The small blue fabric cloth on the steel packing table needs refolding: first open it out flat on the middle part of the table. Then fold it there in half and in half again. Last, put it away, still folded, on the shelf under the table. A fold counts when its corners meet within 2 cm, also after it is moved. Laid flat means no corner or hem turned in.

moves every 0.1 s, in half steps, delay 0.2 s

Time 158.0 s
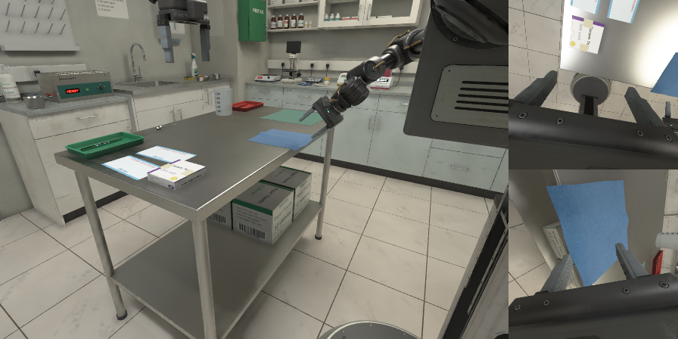C524 R551569502438568539443427537069e642499520 L461506425500600500554500584110e493434370

R514508492509500512500
R516508495508500514500
R517510494510500515500e526580462
R517510494510500515500
R515532494510500510500
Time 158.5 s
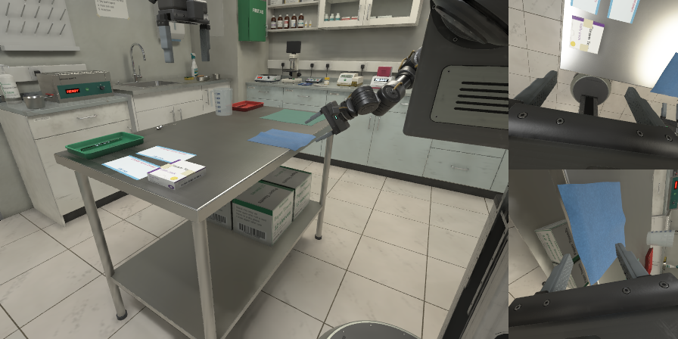C524 R556571499432559543451420533069e653514514 L460506425500600500554500584110e493434370

R507566499
R502570501
R500542500
R499512497
hold
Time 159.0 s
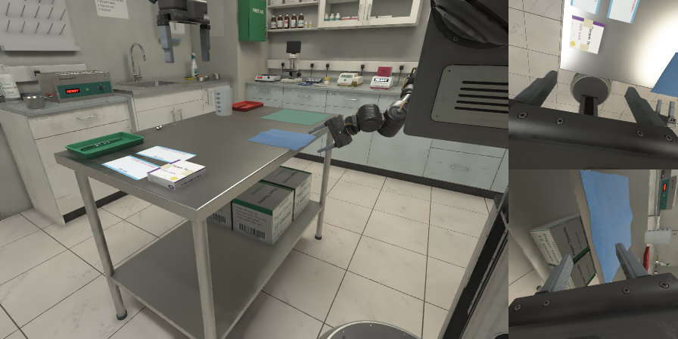C524 R558582499429553546455415529069e656528506 L460507425500600500554500584110e493434370

hold
hold
hold
R499500502
R496500503
hold
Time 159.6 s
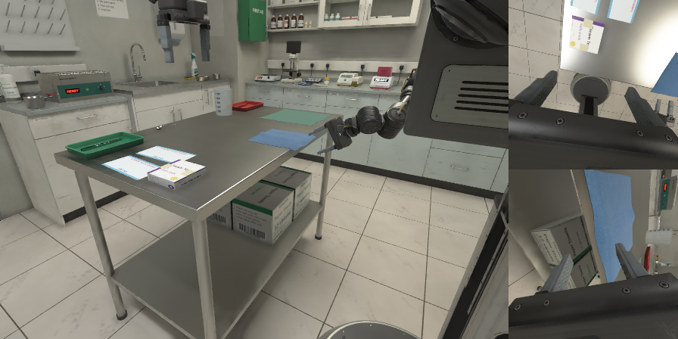C524 R558583498429553546455415529069e656529506 L460507425500600500554500584110e493434370

hold
hold
R483500511
R464500524
R453500531
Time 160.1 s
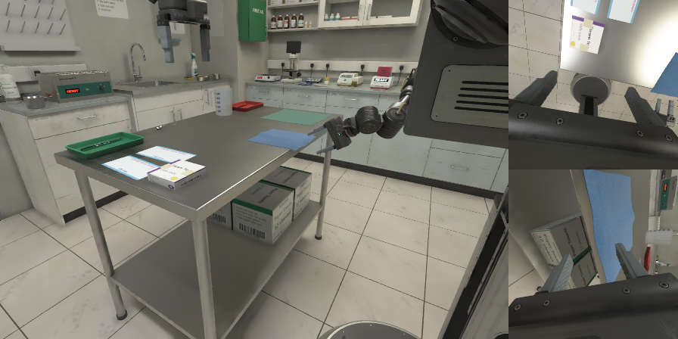C524 R558583499429553546455415529069e655529506 L460506425500600500554500584110e493434370

R456500530500500500460
R471498519500500500460
R490498506500500500460
R501500498500500500460
R501500498500500500460
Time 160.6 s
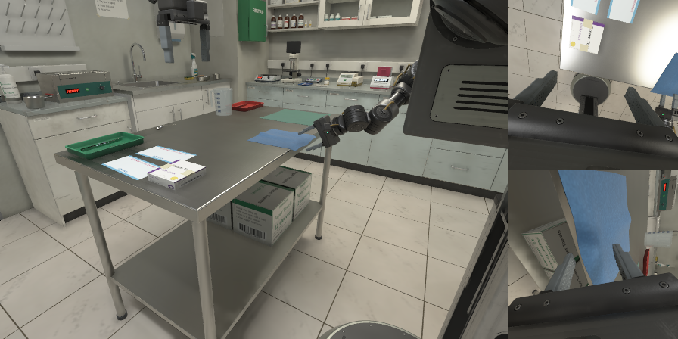C524 R548583505429553546456415528054e650527509 L460507425500600500554500584110e493434370

hold
hold
hold
R501504498497500496500
R499502497492500489500e489468519
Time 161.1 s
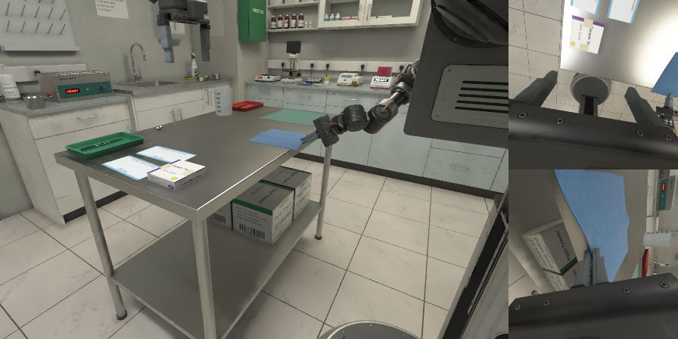C524 R548582505428552546456415529002e650527509 L460506425500600500554500584110e493434370

R496500498487498482500
R496498498485498478500e476424539
R498496499486498476500
R500494500486500476500e456428535
R501492503484500475500
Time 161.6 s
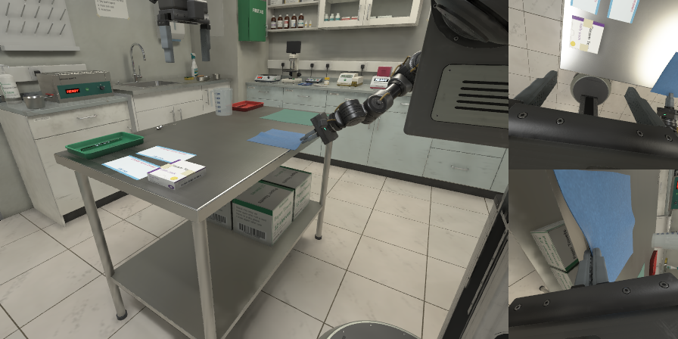C524 R547582505433561542449421534002e647518514 L460506425500600500554500584110e493434370

R503490504484500475500e435440526
R503492504484502475500e431448521
R499490506481502469500e417448518
R493488508472500455500e398442515
R491482511464500441500e382442506
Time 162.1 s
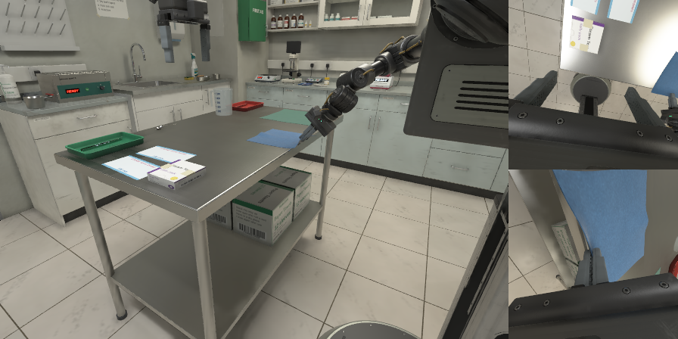C524 R547580505446577533435436542002e635504520 L460506425500600500554500584110e493434370

R489478512459502434500e374442497
R485478510456502430500e356438484
R481478510455500429500e335426468
R478478511460500439500e339434452
R475478512470500451500e354456442 Le502500501
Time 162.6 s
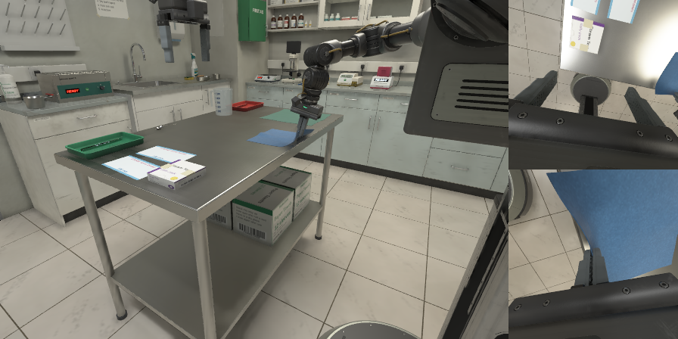C524 R545576508488599507417486554002e608490521 L460506425500600500554500584110e493434370

R480486512476500461500e366480433
R482492513478500465500e360506414
R471488519485500478500e378514410
R461494522e398522416
R466498520500500500500e442516447
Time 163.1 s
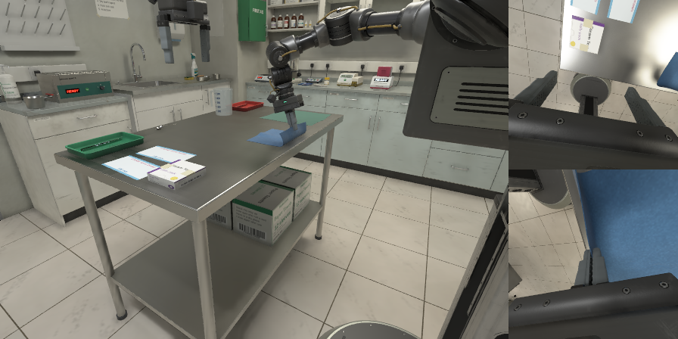C524 R540572511529594481421535551002e572481506 L460506425500600500554500584110e493435370

hold
R498500504502500501500
hold
hold
hold
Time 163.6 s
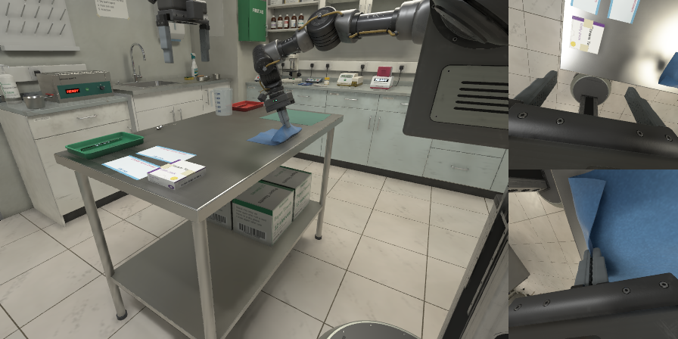C524 R534572514533592479422539550002e558484494 L460507425500600500554500584110e493434370

hold
hold
R503500499
hold
R501500498
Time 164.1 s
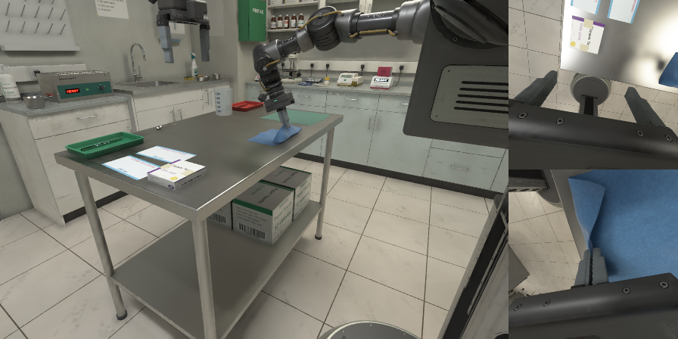C524 R534572514533592479422539550002e559484494 L460507425500600500554500584110e493434370

hold
hold
hold
hold
hold
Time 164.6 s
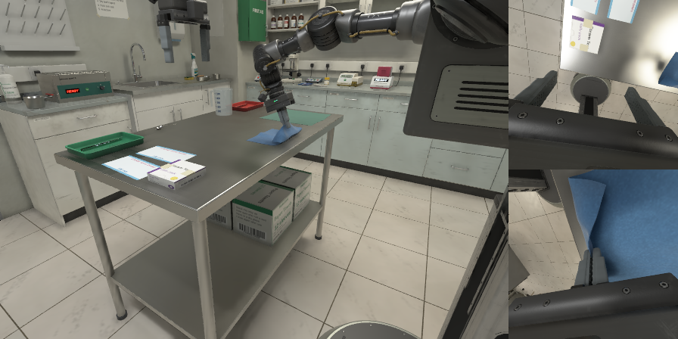C524 R534572514533592479422539550002e559484494 L460507425500600500554500584110e493434370

hold
R478500515504500505500
R457502529508500511500
R444502535511500517500
R447504534515500522500
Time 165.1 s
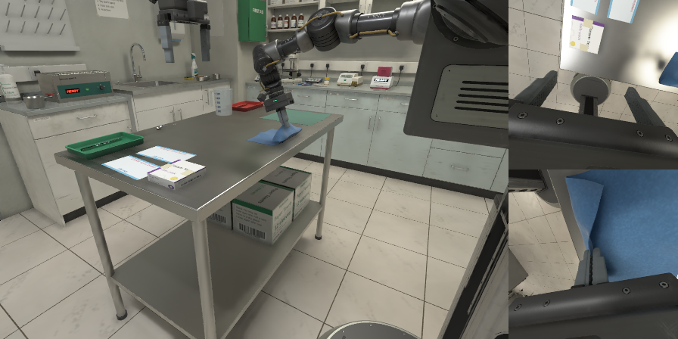C524 R532572516531593480422536550002e558484493 L461506425500600500554500584110e493434370

R450508532515502522500
R455512532515502522500
R457518529513500521500
R457524529513500521500
R459530525512500520500
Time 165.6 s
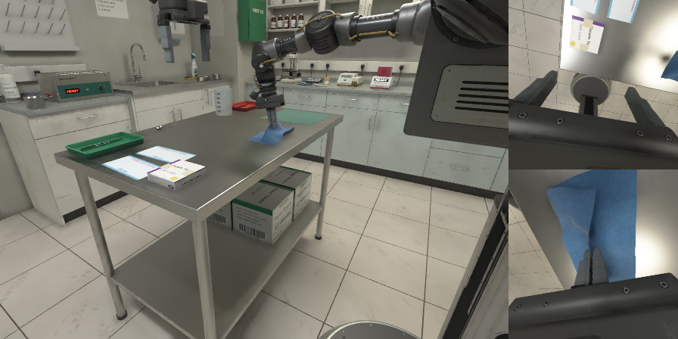C524 R520574523514599491417517554002e557487492 L461506425500600500554500584110e493434370

R464530524513502518518
R476522519511500517500
R484508512511498517527
R489498508508498511500
R490490506505500507500
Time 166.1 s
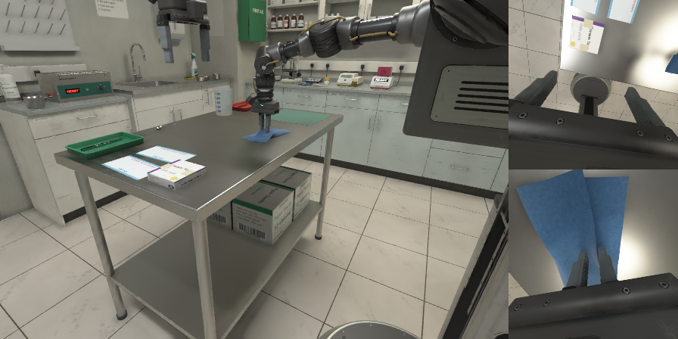C524 R511580529499600500416499555024e561490496 L460507425500600500554500584110e493434370

R488482505505500507500
R491468504508500511540
R500448500506504510540e543454533
R511432492502512505540e537442525
R517436486497534501540e525454516
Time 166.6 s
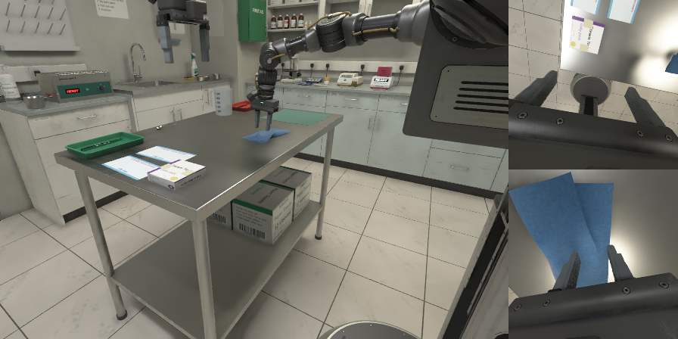C524 R509576530490599506417488554051e568486502 L460507425500600500554500584110e493434370

R516452479494556499537
R517468477492570498500
R514472478492576498500e505488503
R518474480493576496500e503478499
R519474478492574498500e499474497
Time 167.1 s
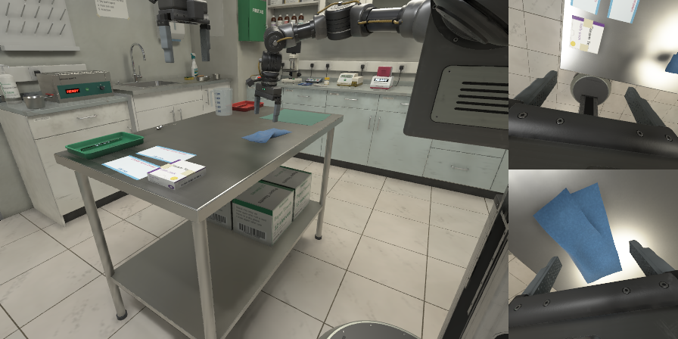C524 R512563526492599507444490582110e574477507 L460507425500600500554500584110e493434370

R518472476492574498500e505468498
R515470476494576499500e507466499
R517474477495574497500e505470498
R517474477492576498500e507470499
R517474477492574498500e511476501
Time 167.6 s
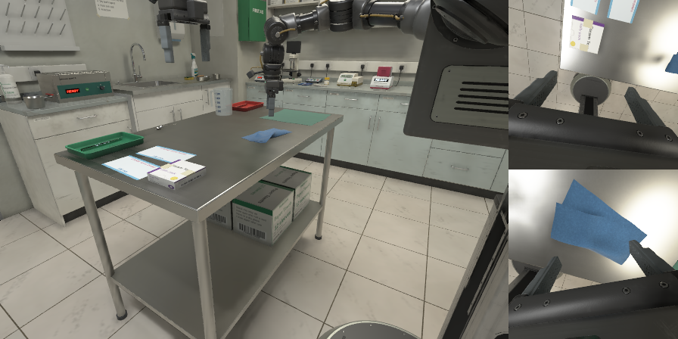C524 R516556521497600505505496600110e576470507 L460506425500600500554500584110e493434370

R514474478492570498500e511478501
R510482485496546500500
R504492493498520499500
R501500498
hold
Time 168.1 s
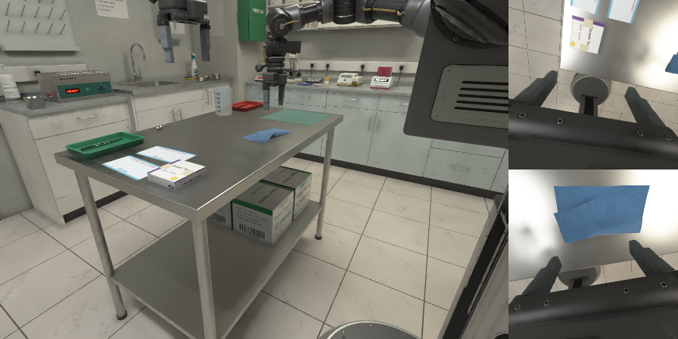C524 R520551516500600500554500584110e578465507 L460506425500600500554500584110e493434370

R500500500500500500500
R500500500
R486516513503504504465
R462546536508508511500
R442572555512512516500
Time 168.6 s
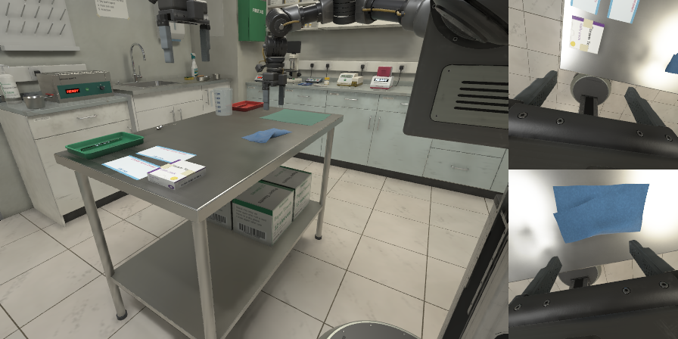C524 R520551517500600500554500584110e578465507 L460506425500600500554500584110e493434370

R434582562514514517500
R435580560514514517500
R444574551514512517500
R459566537511510513500
R477558521
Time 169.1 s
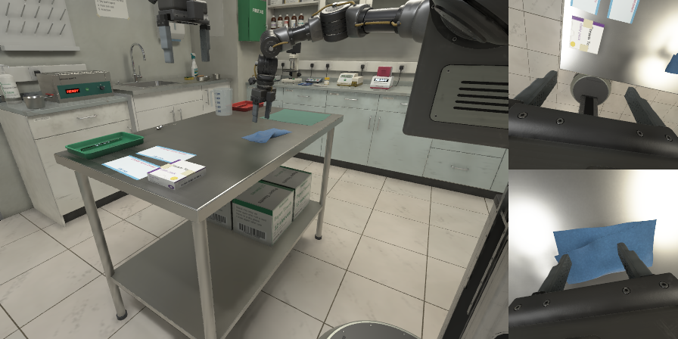C524 R506568529489599509563500578075e570478504 L460507425500600500554500584110e493434370

R490550510503502504500
R496548503
R499538502
R500520500
hold
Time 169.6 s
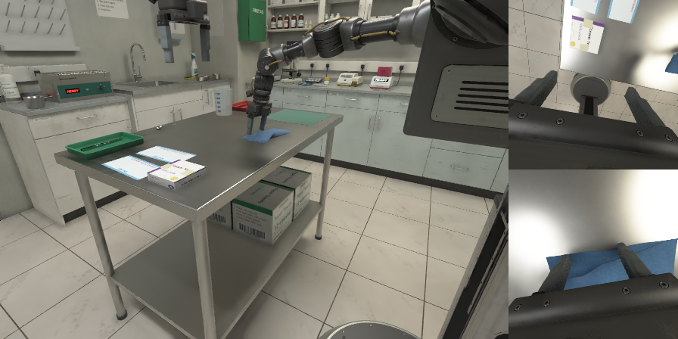C524 R501582533484598513565500576075e565490499 L460507425500600500554500584110e493434370

hold
hold
R530510478498494499500e539478533
R560508453498490499500
R583508436498488499500
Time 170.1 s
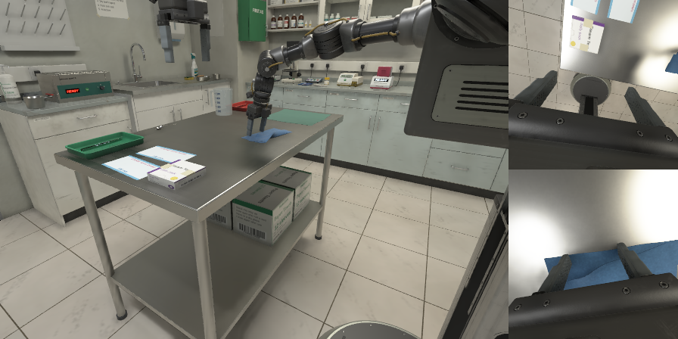C524 R501582533484598514565500576075e564492499 L460506425500600500554500584110e493434370

R583508436500488500500
R580508437498488499500
R580508437498488499500e567488535
R580508437499488497500
R581508435499490497500
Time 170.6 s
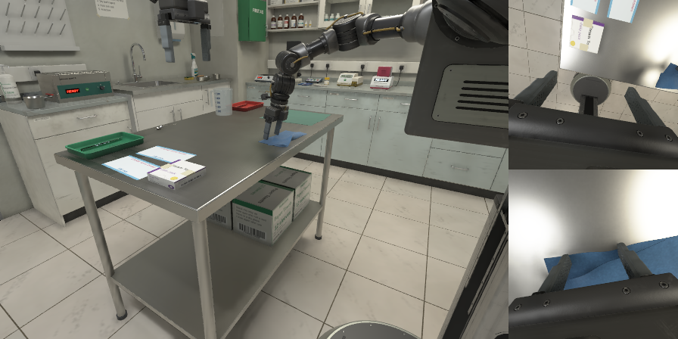C524 R520582519482598512558500582075e584485512 L461506425500600500554500584110e493434370

R583508436
R579508441498496499500
R553508463
R525508484
R507508495
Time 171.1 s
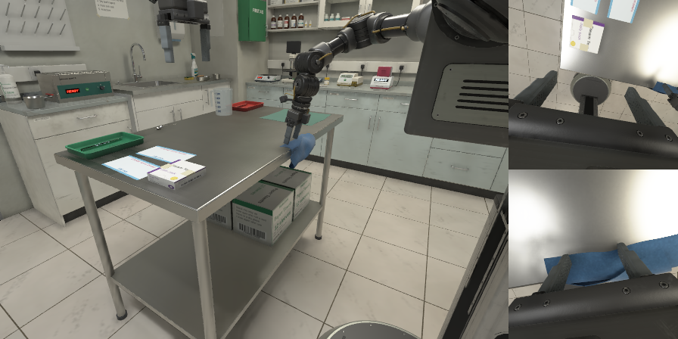C524 R538582504481598511553500585075e598484518 L461506425500600500554500584110e493434370

hold
hold
hold
hold
hold
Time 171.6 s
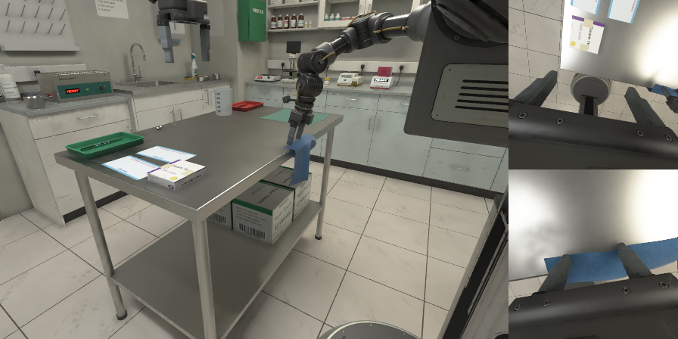C524 R539582503481598511553500585075e600484519 L460506425500600500554500584110e493434370

hold
hold
hold
hold
hold
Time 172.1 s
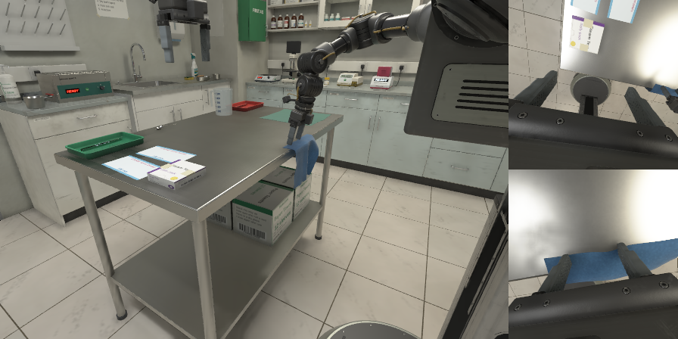C524 R539582503482598511553500585075e600484519 L460506425500600500554500584110e493434370

hold
hold
hold
hold
hold
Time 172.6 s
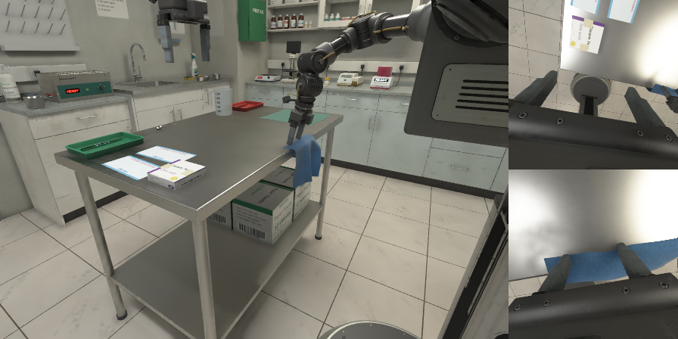C524 R539582503482598511553500585075e600484519 L460506425500600500554500584110e493434370

hold
hold
hold
hold
hold
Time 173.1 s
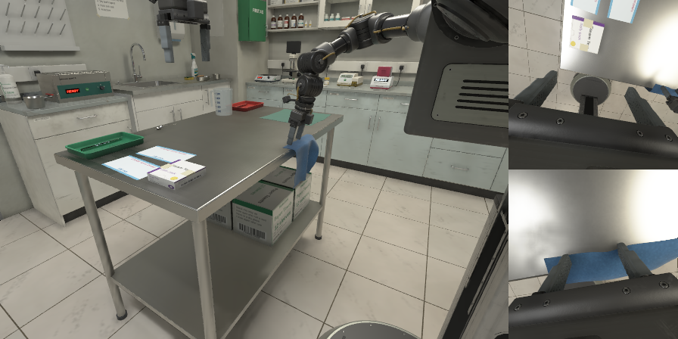C524 R539582503482598511553500585075e600484519 L460506425500600500554500584110e493434370

hold
hold
hold
hold
hold
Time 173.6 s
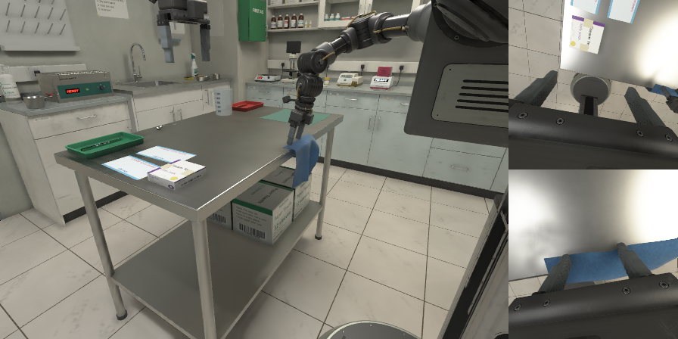C524 R539582503482598511553500585075e600484519 L460506425500600500554500584110e493434370

hold
hold
hold
hold
hold
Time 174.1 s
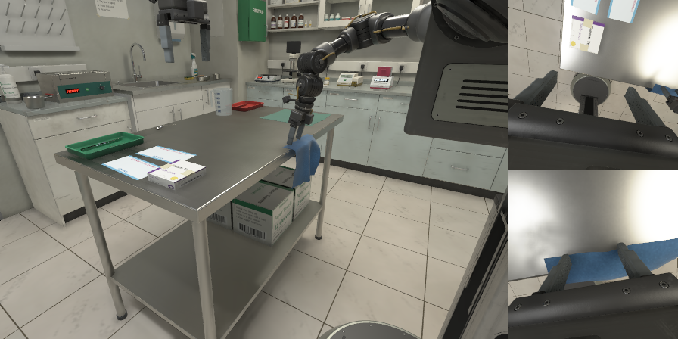C524 R539582503482598511553500585075e600484519 L460506425500600500554500584110e493434370

hold
hold
hold
hold
hold
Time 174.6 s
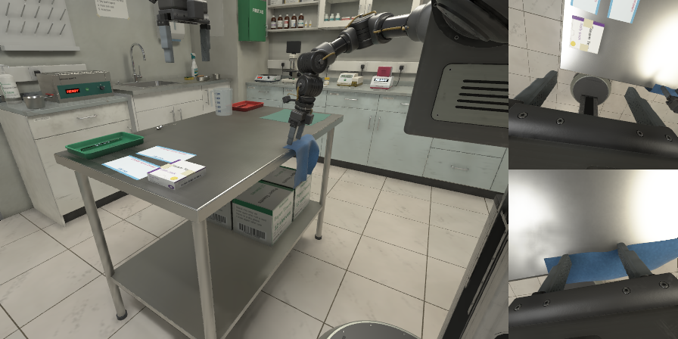C524 R539582503482598511553500585075e600484519 L460506425500600500554500584110e493434370

hold
hold
hold
hold
hold
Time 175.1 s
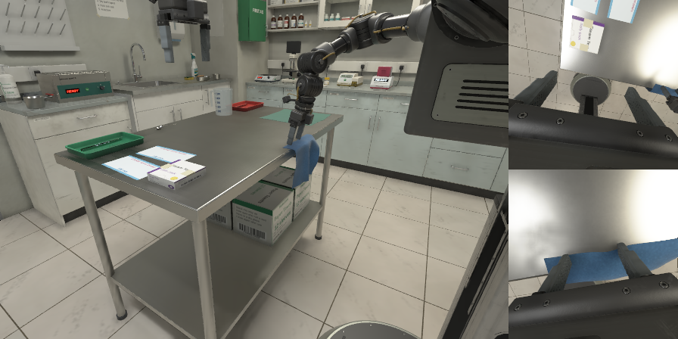C524 R539582503482598511553500585075e600484519 L460506425500600500554500584110e493434370

hold
hold
hold
hold
hold
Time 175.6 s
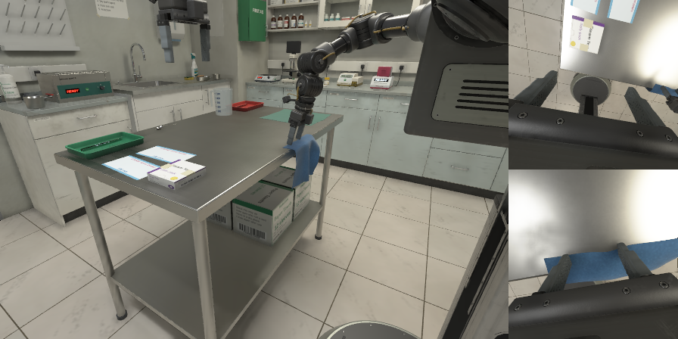C524 R539582503482598511553500585075e600484519 L460506425500600500554500584110e493434370

hold
hold
hold
hold
hold
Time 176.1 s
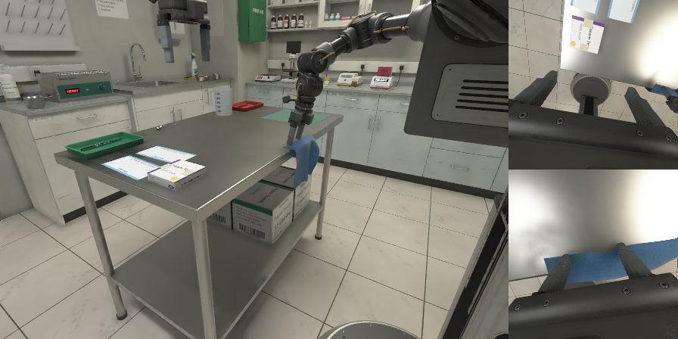C524 R539582503482598511553500585075e600484519 L460506425500600500554500584110e493434370

hold
hold
hold
hold
hold
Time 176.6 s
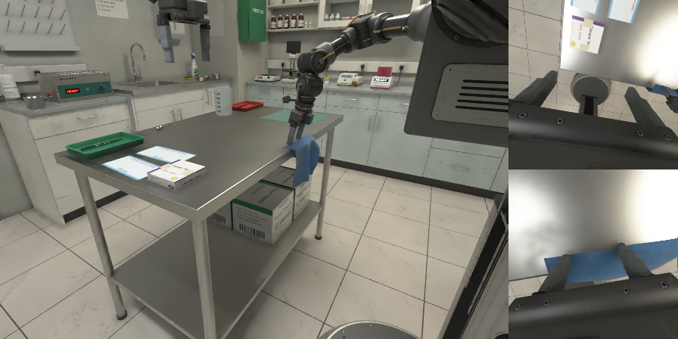C524 R539582503482598511553500585075e600484519 L460506425500600500554500584110e493434370

hold
hold
R468508521e473498494
R435508544498498499500e453498486
R411508558498496499500
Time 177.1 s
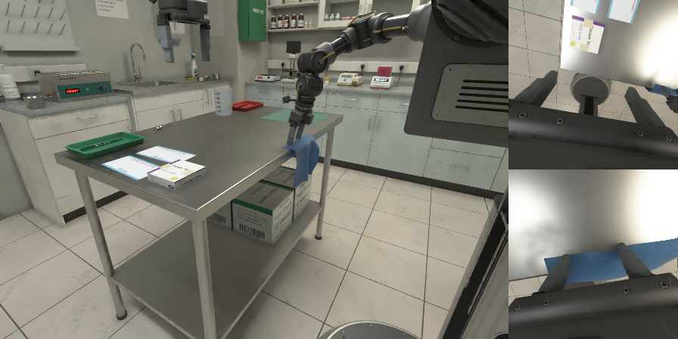C524 R539582504482598511553500585075e600484519 L460506425500600500554500584110e493434370

R409508562500496500500
R407508561503496504500
R409508562503496506500
R412508561506498510500e440514469
R412508561507498513500
